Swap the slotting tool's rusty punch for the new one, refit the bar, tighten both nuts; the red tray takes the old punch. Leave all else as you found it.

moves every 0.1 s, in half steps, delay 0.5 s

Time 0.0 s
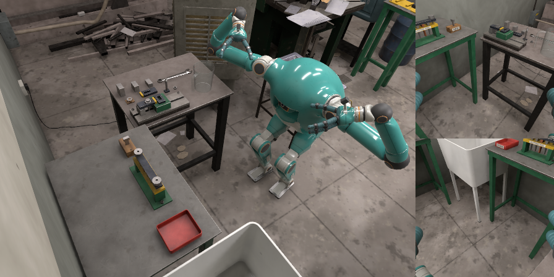C549 R549706568493549413400499507126t500425646i512574647m488574647e526742645 L618701459411538525529503596126t500575645i512426647m488426647e715739441

hold
R500496500 L500496500
R502488501e504488506 L502488501e494494498
R502478501e506478507 L501478503e491484495
R501468503e507470509 L501468503e494474498
R499460502e509462510 L500460500e496464499
R500450500499500502500e509452510 L500450500e496454500
R500444500e509444510 L502444501499500502500e496448500
R500444500e509444510 L502444501e497448501
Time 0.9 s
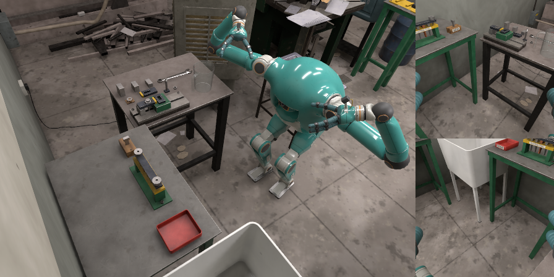C549 R549703568493549413400499507126t500425646i512574647m488574647e527739646 L619698459411538525529503596126t500575645i512426647m488426647e714737440

R500452500e508452507 L500452500e497452501
R500454500e506456507 L500454500e497454501
R500456500e506456507 L500454500e499454502
R502460501e506460507 L500458500e500460500
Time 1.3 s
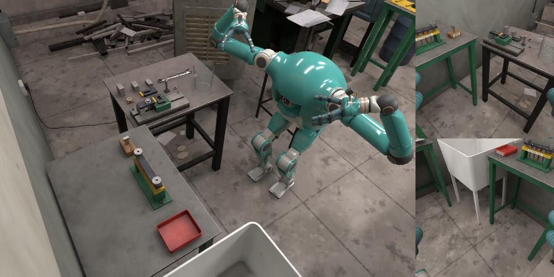C549 R549693568493548413400498507126t500425646i512574647m488574647e529728648 L619687460411537525529504596126t500575645i512426647m488426647e713727440

R502460501e506460507 L500460500e499460502
R500460500e506460507 L502460501e501460503
R500462500e506464507 L502462501498500499500e502460501
R500460500e508462507 L502460501e501460503
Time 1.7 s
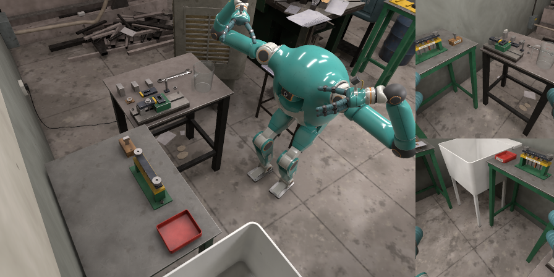C549 R550682568493548413400498507126t500425646i512574647m488574647e530717650 L619676460411537525529504596126t500575645i512426647m488426647e712717440

R500456500e510458508 L500456500e503456503
R501454503497500501500e509456510 L500454500e502456505
R501458503e509460510 L500458500e504458506
R500468500500502500500e510466508 L500466500e504466506
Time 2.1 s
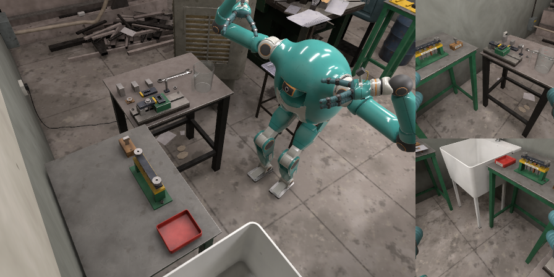C549 R550673568493548413400498507126t500425646i512574647m488574647e532708651 L619668460411537525529504596126t500575645i512426647m488426647e713708441

R498464499e511460511 L500464500e504464506
R498458499e514456514 L500460500e506458507
R498466499e516460515 L498466499e504464506
R496478499e516470515 L496478499e504472508
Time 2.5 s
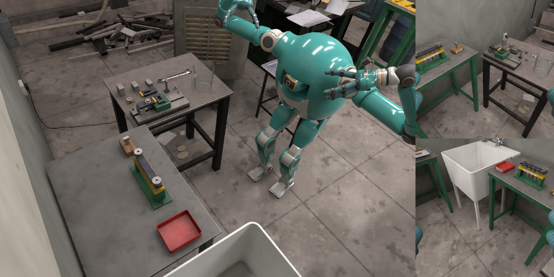C549 R550663568493548412400498506126t500425646i512574647m488574647e534699653 L619658460411537525529504596126t500575645i512426647m488426647e713698442

R497488497501500498500e514480514 L497488497e504482508
R495500496 L495502496503500499500e499494504
R497504497503500499500 L497506497e498506499
R500498500 Le496500499
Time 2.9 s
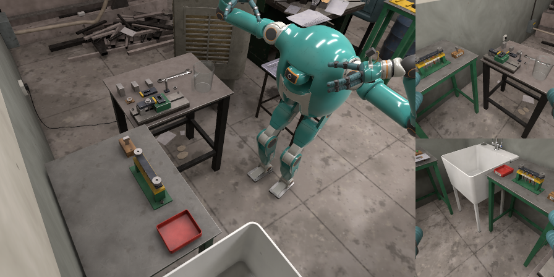C549 R550656568493548413400498507126t500425646i512574647m488574647e537690656 L619650460411537525529504596126t500575645i512426647m488426647e714690443

L502496501
hold
R500500500499500502500t500504500i500496500m500496500 L499500502501498498500t500496500i500504500m500504500
R493508491502496507500t500512500i500488500m500488500 L491512501507496494500t500488500i500512500m500512500
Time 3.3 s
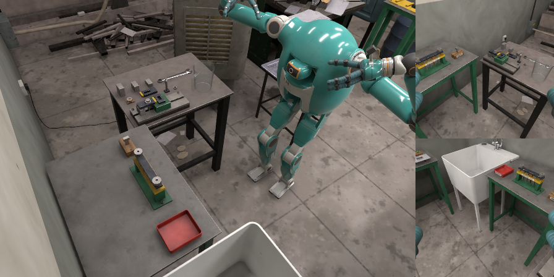C549 R549655567494549413400499507126t500425646i512574647m488574647e539688658 L618649459411537526529503596126t500575645i512426647m488426647e714688444

R486518480506488517500 L480526501513494488500t500488500i500512500m500512500
R481534465510480529500t500510499i500489499m500489499 L466546504521488478500t500490500i500511500m500511500
R479546454514474537500t500507499i500490499m500490499 L456560509528482470500t500493500i500511500m500511500
R481554444517468545500t500506500i500489500m500489500 L451570516532480467500t500494500i500511500m500511500
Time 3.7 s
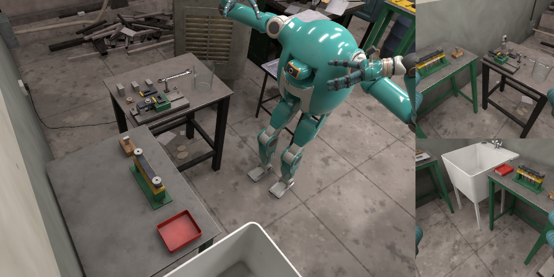C549 R549655567493549413400498507126t500426646i512573647m488573647e539687658 L618649459411538525529503596126t500574646i512427647m488427647e714688444

R485556439518462549500t500506500i500488500m500488500 L452572520532478467500t500494500i500511500m500511500e495442502
R492554441518462548500t500506500i500487500m500487500 L456568520527476467500t500494500i500511500m500511500e473462492
R497550445517462545500t500507500i500488500m500488500 L460562521522476470500t500493500i500511500m500511500
R502546449516462542500t500508500i500488500m500488500 L466554523518478475500t500492500i500511500m500511500
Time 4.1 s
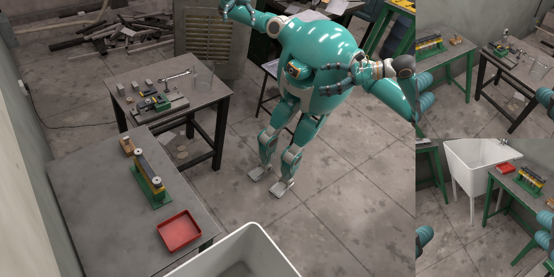C549 R545664559496556417404475488099t500440645i512556646m488556646e538687657 L610661461417550524517480597099t500560646i512443647m488443647e715682444

R504536461513468535500t500509500i500488500m500488500e512428496 L474542522511480481500t500492500i500512500m500512500
R505532470510474529500t500509500i500488500m500488500e488476476 L480536518508484484500t500491500i500512500m500512500
R506528472509476527500t500509500i500495500m500495500e464518454 L480532518508486484500t500491500i500510500m500510500
R506534468512474526500t500509500i500495500m500495500 L478538518510484485500t500491500i500505500m500505500
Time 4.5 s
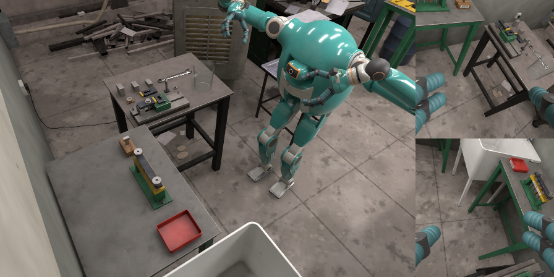C549 R543675548498565424422451461081t500446645i512544646m488544646e537677655 L601675465426563522495462592082t500554646i512454647m488454647e710673443

R510542461516462536500t500512500 L476544523509478482500t500490500i500504500m500504500
R518556451522448551500t500502500i500498500m500498500 L474556531509470476500i500501500m500501500
R522564448525440559500t500512498i500489498m500489498 L474560535507464475500t500493498i500507498m500507498
R522564453527438559500t500505500i500499500m500499500 L477560534505462476500t500498500i500501500m500501500
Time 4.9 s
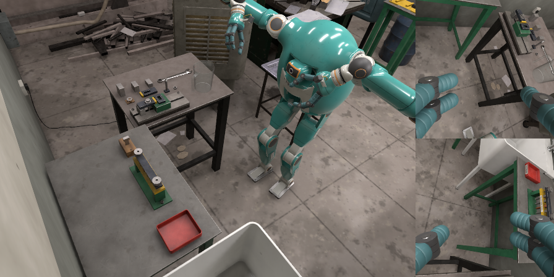C549 R545683540498571429447439441058t500456646i512532647m488532647e535670650 L596684469432571519478456587059t500544646i512467647m488467647e701674440

R524562460528438557500t500512498i500493499m500493499 L482556532501462481500t500494499i500504499m500504499
R522558465528436557500t500500501i500504501m500504501 L487552529497460484500t500486497i500508498m500508498
R516552474527440553500 L492546522496462488500t500498500i500498500m500498500
R511544483526448546500 L494540517495466492500
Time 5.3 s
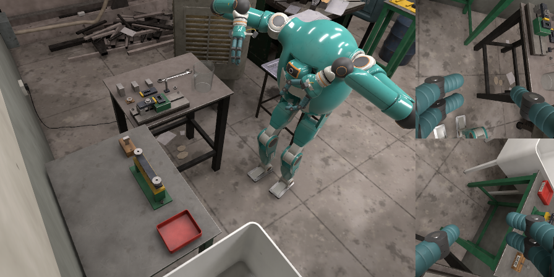C549 R548694531495580440495440421046t500465645i512528646m488528646e525678630 L591696475442581510453457577046t500534646i512471647m488471647e687676437

R509534488519460535500 L496528511493474495500
R505522493514474525500 L497516507494484500500
R503510499508486512500 L500508504497492501500
L502502501500496500500
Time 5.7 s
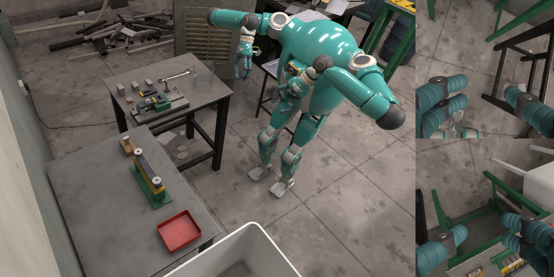C549 R552707523485587453555467423038t500471645i512526646m488527646e521681610 L587708480452588494428465559030t500524644i512477645m488477645e670677437

R500500500500500500500
hold
hold
B503500500
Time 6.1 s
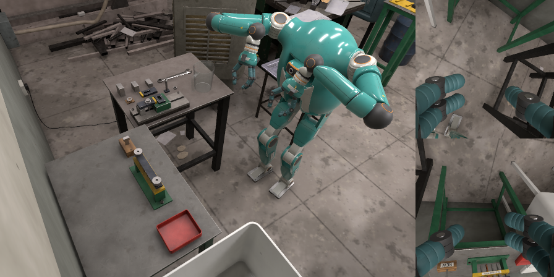C549 R553713522477588458575489435041t500470646i512528647m488528647e521681603 L587712482455588484420468550041t500530645i512471646m488471646e663678438

B510501499
B518502498
B526503496
B533504496
B540505495
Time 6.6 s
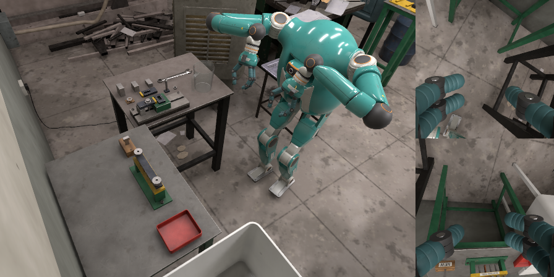C549 R553713522477588458575489435042t500470646i512528647m488528647e521681603 L587712482455588484419468549042t500530645i512471646m488471646e662678438

B547506494
B553506493
B558506493
B561507493
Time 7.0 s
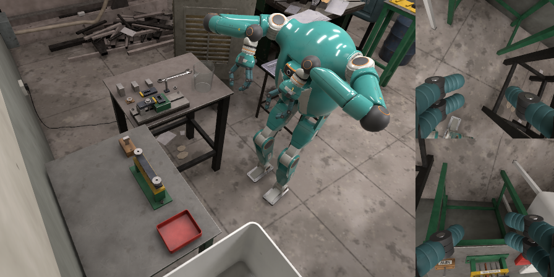C549 R546712516477588459575489434042t500470646i512528647m488528647e514681596 L580712476455588484420468550042t500530645i512471646m488471646e654678430

B565508492
B567508491
B569507491
B570507492
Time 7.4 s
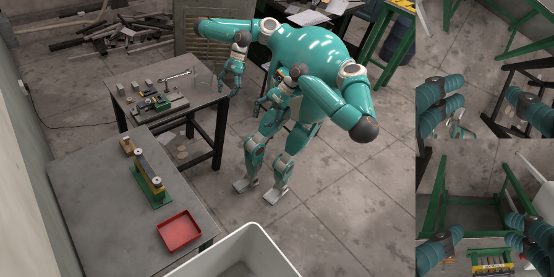C549 R531712502476588459573489433042t500470646i512528647m488528647e499681582 L564712461455588485421468552042t500530645i512471646m488471646e636678413

B569508492
B568508491
B566508491
B563507492
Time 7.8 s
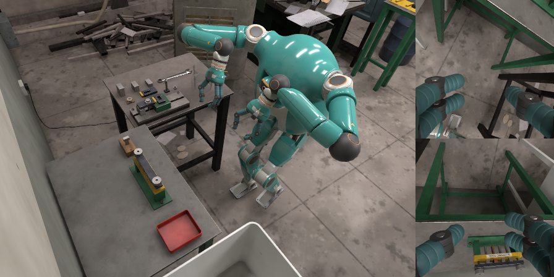C549 R506713481475588460571489431042t500470646i512528647m488528647e479681565 L538712440454588486422468554042t500530645i512471646m488471646e611678392

L499500502 B559506493
B554506494
B548506494
B542505494
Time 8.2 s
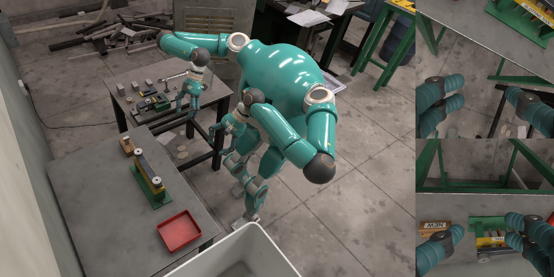C549 R486713465474588460570489429042t500470646i512528647m488528647e458681547 L517712423454588487423468556042t500530645i512471646m488471646e586678371

B535504495
B528503497
B521502498
B513502498
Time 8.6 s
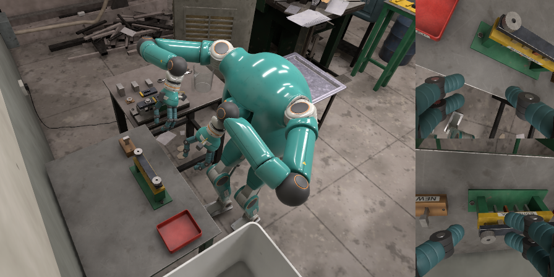C549 R466713450473588461568489428042t500470646i512528647m488528647e441681533 L496713407454588488424468557042t500530645i512471646m488471646e565678354

hold
hold
hold
hold
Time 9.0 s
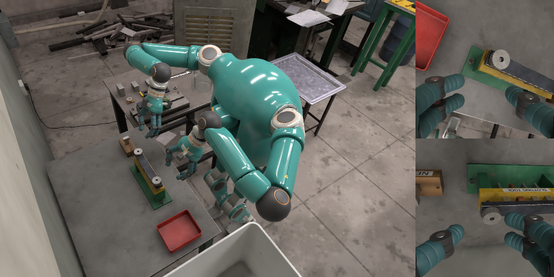C549 R454713441473588461567489427042t500470646i512528647m488528647e432681526 L484713398454588489425468558042t500530645i512471646m488471646e554678346

hold
hold
hold
hold
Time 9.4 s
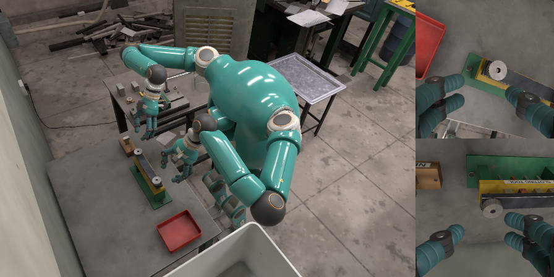C549 R453712440473588461567489427042t500470646i512528647m488528647e431681525 L483712397454588489425468558042t500530645i512471646m488471646e553678345

R498504495506500496500 L492504499501500492500
R495508485514500490500 L481508499504500484500
R491514478523500483500 L470512500508500473500
R490520471532500478500 L462516499509500465500
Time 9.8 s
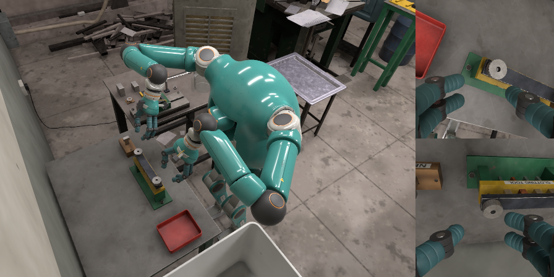C549 R453713440473588461567489427042t500470646i512528647m488528647e431681525 L482712397454588489425468558042t500530645i512471646m488471646e553678345

R489520468534498477500e504494433 L458518499508502460500
R489522468533498476500e507480436 L458518499508502460500
R489524472529500479500e508482443 L463520501508500467500e444492535
R491526478523500485500e509490454 L472526500506500472500e460486528
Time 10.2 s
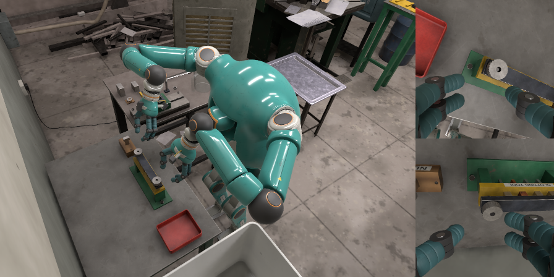C549 R452714438477592468567491426042t500470646i512528647m488528647e431681519 L480714397461592491423473558042t500530645i512471646m488471646e547678347

R496528488512500492500e505490476 L484528498503500486500e479494516
R499534497t500505500i500496500m500496500e501500496 L496534499t500496500i500504500m500504500
R499532502i500495500m500495500 L500530500t500495500
R500524500t500505500i500495500m500495500 L500522500i500504500m500504500
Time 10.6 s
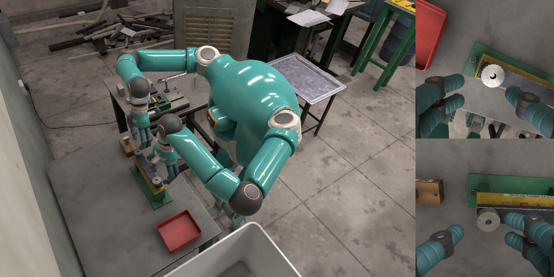C549 R450719432494600493566498425042t500470646i512528647m488528647e432679505 L472718397490600498419493558042t500530645i512471646m488471646e533678354

R500514500t500505500i500495500m500495500 L500514500500500500500t500495500i500504500m500504500
Rt500505500i500495500m500495500 Lt500495500i500504500m500504500
Rt500505500i500495500m500495500 L500500500i500504500m500504500
Rt500500499i500495500m500495500 Lt500501500i500504500m500504500
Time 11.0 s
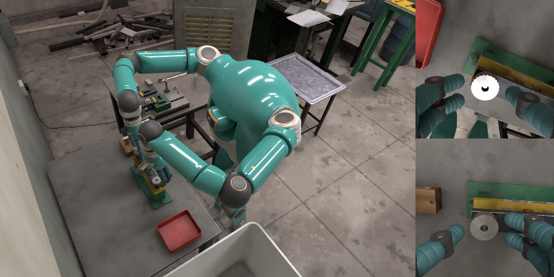C549 R450725430500600501566501425038t500472646i512527647m488527647e433679502 L469725397500600500418500558039t500529645i512472646m488472646e531678356

Ri500495500m500499500 Li500504501m500504501
Ri500495500 Li500504501m500504501
R500500500502498501500i500495500 L500500500500496500500i500505500m500505500
R499500502502484501500i500499500m500498500 L500500500500482500500i500506500m500506500
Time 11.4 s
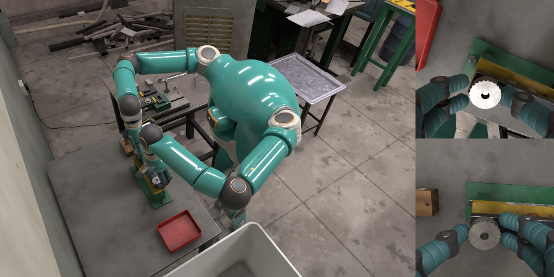C549 R449728430500600501566501425028t500476646i512521647m488521647e433680503 L469727397500600500418499558029t500524646i512477646m488477646e531679356

R497500501500464500500t500513496i500491496m500489496 L500500500500466500500i500503500m500501500
R497500501498440499500t500525490i500482492m500480492 L499500502500440500500t500488496i500508496m500510496
R497500501500420500500t500531485i500476488m500476489 L499500502500418500500t500474489i500517492m500520491
R497498501500410500500t500524489i500481491m500481492 L499498502500410500500t500464482i500526487m500529486
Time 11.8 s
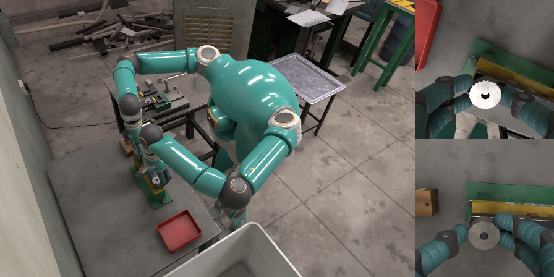C549 R450728430500600501566501425026t500475645i512516647m488520647e433680502 L469727397500600500418499557026t500525646i512482647m488481647e531679356

R498498499498406499500t500524490i500480491m500480492 L499498502502408501500m500529486
R498498499498406499500 L499498504502408501500m500530485
R498498499500408500500t500518493i500485494m500485495e500496500 L499496504499408502500t500474488i500519492m500524490
R498498499500408500500t500506498i500495498m500495498 L499496504499408502500t500491497i500507498m500508498
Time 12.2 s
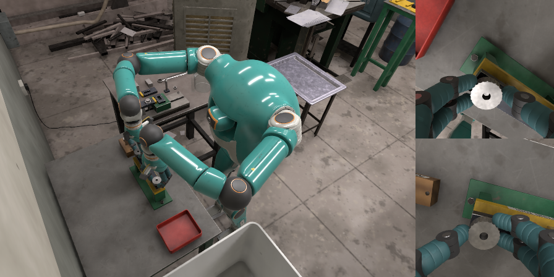C549 R449728430500600501588501452022t500478645i512515646m488518646e433681502 L469727397500600500403500526023t500524645i512485646m488482647e531679356

R498498499498410499500t500499500i500501500m500501500 L497498503500408500500t500501500i500499500m500499500
R499498497498418499500t500498500i500502500m500502500 L497498501502418501500t500502500i500498500m500498500
R501500498500432500500t500497500i500503500m500503500 L497498501499434502500t500503500i500497500m500497500
R505498504500460500500t500496500i500503500m500504500 L500498506500460500500t500504500i500497500m500497500
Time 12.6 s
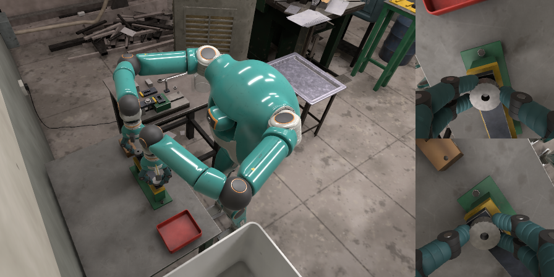C549 R449728430500600501598500520021t500478644i512515646m488518646e433681503 L469727397500600501409500458020t500522645i512486646m488482647e531679356

R514496507 L506498513t500505500i500491499m500494499
R535498504 L529498515t500504500m500495499
R550498491 L547500505t500503500i500494500
R526500459t500504499 L534500466m500499500
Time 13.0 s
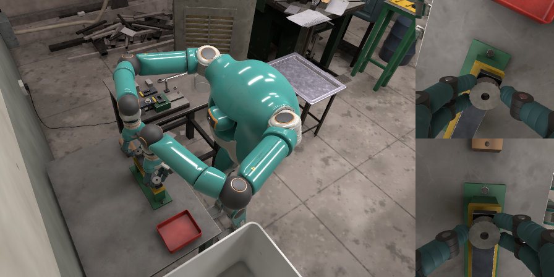C549 R449727430500600501563499578027t500475645i512519647m488521647e433682502 L470727397500600501457500410027t500525645i512483647m488479647e531678356

R485500437i500502500m500501500 L503500435t500498500
R457502473t500502500i500505500m500502500e503492486 L465500461t500497500
R441502525 L437500508t500496500
R425502553i500502499 L417498529
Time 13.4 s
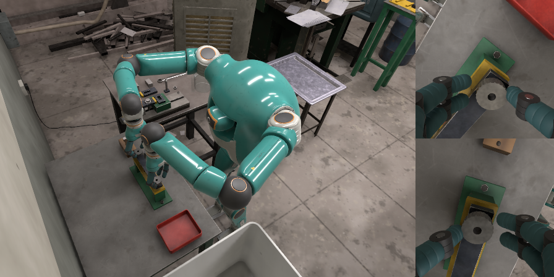C549 R453727431500600500558500581037t500468645i512521647m488524647e433682501 L473726399500600500463500407040t500533645i512476646m488474647e534678354

R419504551i500492498 L415502526m500512498
R473504550i500493498 L463502542m500509498
R538500546i500498499m500491498 L526502557i500510498m500503499
R561494519i500499500m500497499 L556498534i500503499m500500501
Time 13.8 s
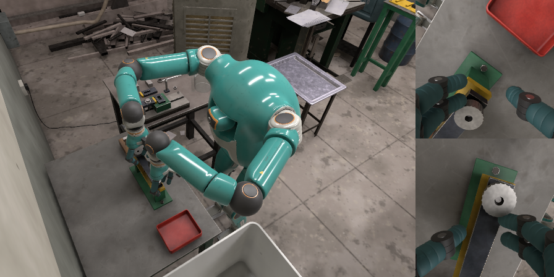C549 R452727422501600501558499582037t500473645i512529648m488525647e434681497 L473727391501600502462502407042t500530645i512474646m488466648e533679354

R553496484t500500501m500499500 L556498498i500501500m500499500
R552502468 L556502482t500498500m500499500
R559502467t500507499 L562502483t500491499
R529502451503498499500t500511498 L539500459t500488499
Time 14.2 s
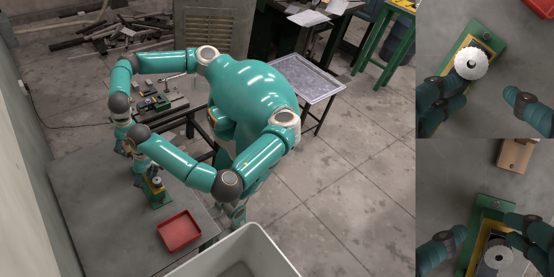C549 R445727435500600501558499581036t500473645i512526646m488527647e431681508 L463727402501600501463501407036t500528645i512473646m488475646e525679360

R483500436e515492442 L501498434
R451504471t500501500 L460502459t500498500e494494504
R438502522 L436504506t500501500
R427500547i500498500 L419496527t500502500m500503500
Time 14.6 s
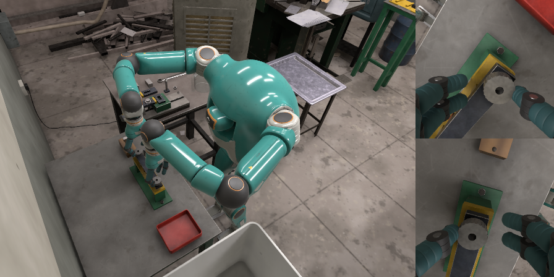C549 R453727431500600500559500581043t500466647i512526646m488526647e433682501 L473727400499600500463500407043t500535646i512474646m488474646e534679354

R424504548i500489498 L420502526497498501500m500512499
R474502548t500499500 L464502540m500508499
R538500546i500498500m500491498 L524502556i500510499m500503500
R561496519m500497499 L554496533i500503500m500499500
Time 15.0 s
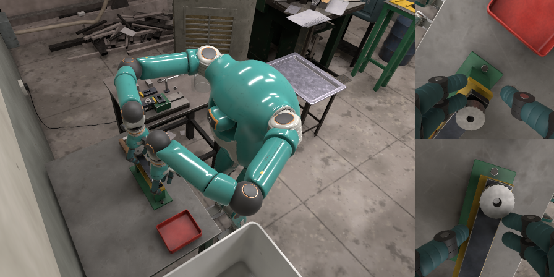C549 R451727423501600502558498581037t500475645i512532647m488526647e434681497 L472727392501600502462502407038t500525645i512474646m488466647e533678354

R553496484m500499500 L555496497m500499500
R552500468m500501500 L556502482i500499500
R559502467t500507499 L562504483t500491499
R529502451t500511499 L541502460t500489498
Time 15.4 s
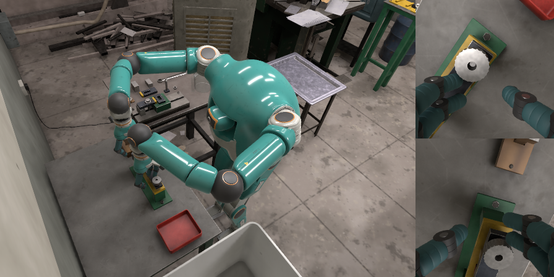C549 R443728434501600501559499581036t500473645i512525646m488527647e431681508 L462727400501600501463501407036t500527645i512473647m488475646e525678360

R483500436 L501498434t500492499
R451502471t500502500 L460500459t500499500
R438502522t500499500e490494537 L434502505
R427500547e485492556 L419498527t500502500
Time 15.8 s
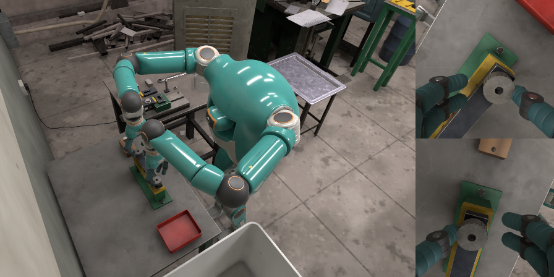C549 R453727431500600501559499581043t500466646i512526647m488526646e433681501 L473727400499600500463500407043t500535647i512474647m488474647e534678354

R424502548i500489498 L420502526m500512499
R475504548m500493499 L464502540i500508499m500509499
R538500546i500498500m500491499 L524502556i500511498m500503500
R561496519m500497500 L555498536i500504499m500500499
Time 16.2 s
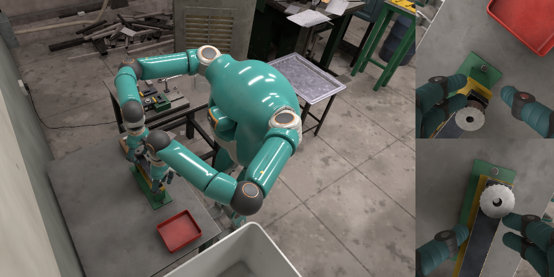C549 R451727423501600502558498581038t500475645i512532648m488526646e434681497 L472727392501600501462502407038t500525645i512474647m488466647e533678354

R553496484i500501500 L556496498i500501500m500499500
R552500468 L556502482
R560500465t500507499 L560502482t500491499
R529500451t500510498 L539500459t500488498
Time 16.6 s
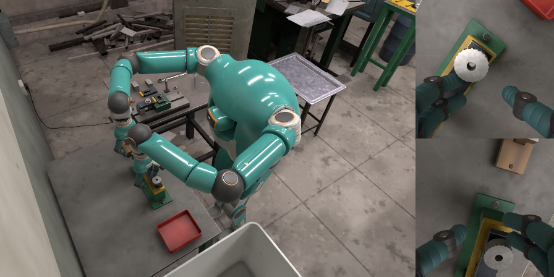C549 R443727434501600501559499581036t500473646i512525646m488527646e431681508 L462727400501600501463501407036t500527645i512472647m488475647e525678360

R483500436t500507499 L501498434
R451504471t500501500 L462502460t500498500
R440504522 L437502504t500501501
R427500547e485492556 L417498527t500502501
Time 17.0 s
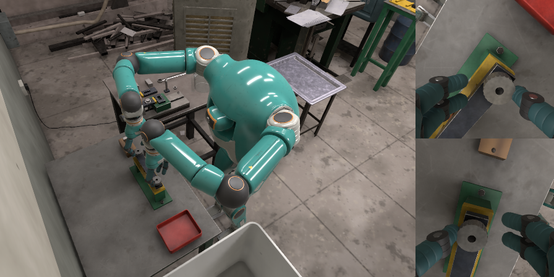C549 R453727431500600501559499581043t500466647i512526646m488526646e433681501 L473727400499600500462500407043t500535646i512474647m488474646e534678354

R425502547t500499500i500490499 L418502525m500512498
R474502548i500492499 L464502540m500509499
R538502546i500498500m500491499 L524504556i500511498m500502500
R561496519m500497500 L555498536i500503499
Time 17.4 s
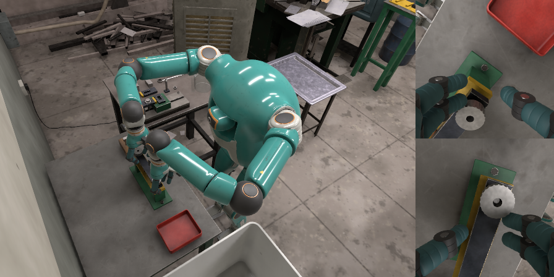C549 R451727423501600502558498581038t500474645i512533647m488526646e434681497 L473726392500600501462501407038t500525645i512474647m488466647e533678354

R553496484m500499500 L556496498
R552500468m500501500 L556502482i500499500
R559500467t500507499 L562502483t500491498
R529500451t500511499 L539500459t500488498
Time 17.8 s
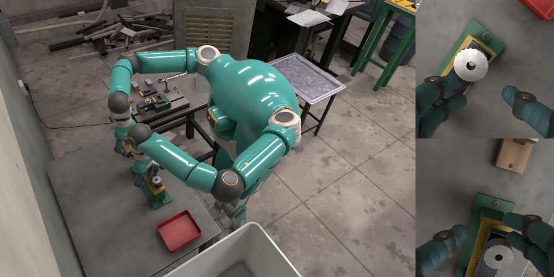C549 R443727434501600501559499581036t500473645i512525646m488527647e431681508 L462727400501600501463501407035t500527646i512473647m488475646e525679360

R483500436t500507499 L499498434
R451504471t500502500 L460502459t500499500
R438504522t500499500 L436502506
R427500547e485492556 L419498527
